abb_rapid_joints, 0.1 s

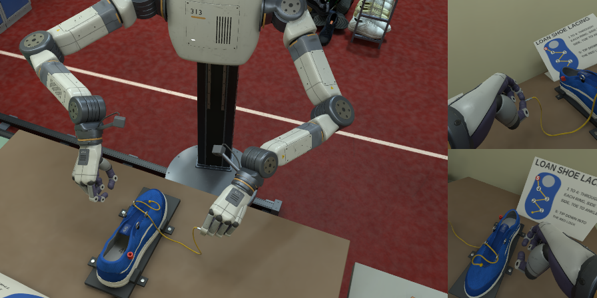R joints 70 50 -70 99 -126 61 -107, 649 -192 1014, 9 38 -92, 97 -24 0, 5, tips 17 33 106, 18 61 108, 6 43 74, -10 40 66, -21 39 59. L joints 55 30 -56 85 32 -33 42, 732 68 1015, 43 -40 -81, -82 20 -53, 0, tips 18 -37 106, 20 -52 108, 7 -44 66, -10 -42 59, -22 -41 53. Torso joints 730. Base. Camera 1253 139 1945, -65 -5 -76, -12 99 4
T_ROB_R: MoveAbsJ [70.2,49.8,-70.4,98.9,-126.4,60.5,-106.9], vmax, fine, tool0;
T_ROB_R: g_MoveTo 4.6;
T_ROB_R: Set_thumb [17.5,32.6,106.5];
T_ROB_R: Set_index [18.0,61.3,107.8];
T_ROB_R: Set_middle [6.5,43.2,74.2];
T_ROB_R: Set_ring [-10.0,40.3,65.7];
T_ROB_R: Set_little [-21.4,38.8,59.3];
T_ROB_L: MoveAbsJ [55.0,30.3,-55.7,85.0,32.2,-32.9,42.4], vmax, fine, tool0;
T_ROB_L: g_MoveTo 0.0;
T_ROB_L: Set_thumb [17.6,-37.3,106.4];
T_ROB_L: Set_index [19.6,-52.0,108.2];
T_ROB_L: Set_middle [6.5,-44.1,65.9];
T_ROB_L: Set_ring [-9.9,-41.7,58.5];
T_ROB_L: Set_little [-22.0,-41.2,53.0];
Set_torso [730.4];
Set_base [0.0,0.0,0.0];

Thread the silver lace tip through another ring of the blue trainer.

T_ROB_R: g_MoveTo 4.5;
T_ROB_R: Set_thumb [17.5,32.7,106.5];
T_ROB_R: Set_index [18.0,61.1,107.9];
T_ROB_R: Set_middle [6.4,43.1,74.2];
T_ROB_R: Set_ring [-9.7,40.0,65.4];
T_ROB_R: Set_little [-20.9,38.9,59.6];
T_ROB_L: MoveAbsJ [54.7,22.5,-54.6,84.2,27.0,-39.0,46.4], vmax, fine, tool0;
T_ROB_L: Set_thumb [17.7,-40.2,105.3];
T_ROB_L: Set_index [20.1,-48.9,106.1];
T_ROB_L: Set_middle [6.6,-44.1,65.4];
T_ROB_L: Set_ring [-10.0,-41.8,58.2];
T_ROB_L: Set_little [-21.7,-41.2,52.6];
Set_base [0.0,0.1,0.0];
